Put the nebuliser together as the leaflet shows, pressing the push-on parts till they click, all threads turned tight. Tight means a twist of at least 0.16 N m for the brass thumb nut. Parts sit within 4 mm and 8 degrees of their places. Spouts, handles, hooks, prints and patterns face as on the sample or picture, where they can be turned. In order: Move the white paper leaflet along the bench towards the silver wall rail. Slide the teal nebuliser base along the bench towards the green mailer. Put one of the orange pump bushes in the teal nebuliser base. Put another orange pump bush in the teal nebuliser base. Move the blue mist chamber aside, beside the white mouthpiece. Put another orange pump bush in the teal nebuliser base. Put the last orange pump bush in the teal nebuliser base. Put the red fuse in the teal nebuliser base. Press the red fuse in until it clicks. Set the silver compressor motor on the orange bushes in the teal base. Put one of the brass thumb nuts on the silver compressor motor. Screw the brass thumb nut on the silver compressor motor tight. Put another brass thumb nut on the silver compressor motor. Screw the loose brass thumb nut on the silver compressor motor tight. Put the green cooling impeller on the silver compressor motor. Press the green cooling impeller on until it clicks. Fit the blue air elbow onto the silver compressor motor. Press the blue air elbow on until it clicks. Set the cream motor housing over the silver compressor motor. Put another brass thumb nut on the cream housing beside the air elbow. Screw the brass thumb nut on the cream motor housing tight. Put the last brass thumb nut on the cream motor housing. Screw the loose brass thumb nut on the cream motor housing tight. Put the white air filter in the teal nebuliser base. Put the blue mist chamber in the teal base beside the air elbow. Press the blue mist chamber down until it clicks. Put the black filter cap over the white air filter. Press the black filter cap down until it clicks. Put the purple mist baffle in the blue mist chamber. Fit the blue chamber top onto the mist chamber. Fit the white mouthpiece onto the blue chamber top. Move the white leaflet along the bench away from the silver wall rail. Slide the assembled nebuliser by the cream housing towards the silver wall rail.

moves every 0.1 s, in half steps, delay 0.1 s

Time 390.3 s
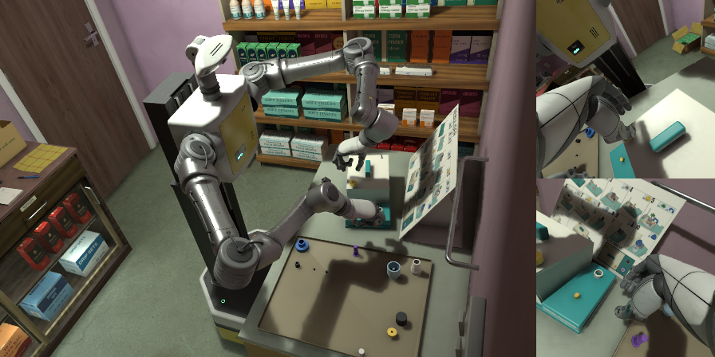C541 R534775494508597523599494492037t514524635i525577636m507577635r489544572e442717421 L530754541500600505595501469031t515473634i525426636m506426635r489456571e549687611

R503500392491510503500 L508496527504462500500
R503500392491510503500 L510498526504462500500
R502500390491510503500 L510498526505462502500
R502502390491510503500e476468492 L509500529503460503500e496494546
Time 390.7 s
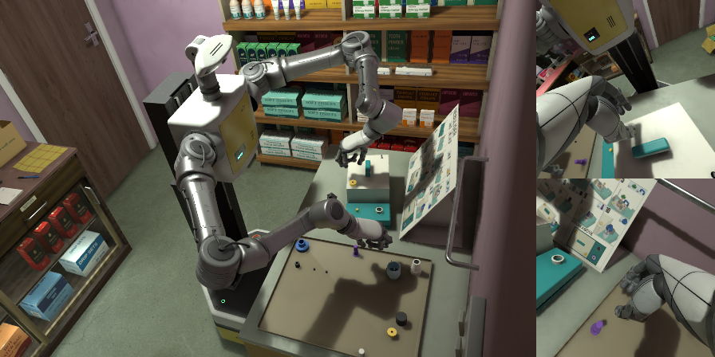C541 R535775468507598517599496485036t514524635i525577636m507577635r489544572e433709417 L532754547498600508600502501031t515473634i525426636m506426635r489456571e549686622

R502504390491512503500e478470493 L508498527503460503500
R503504392491512503500 L510498528503460501500
R501506393491510503500 L510500528503460503500
R500508391491510503500 L510502528503460503500
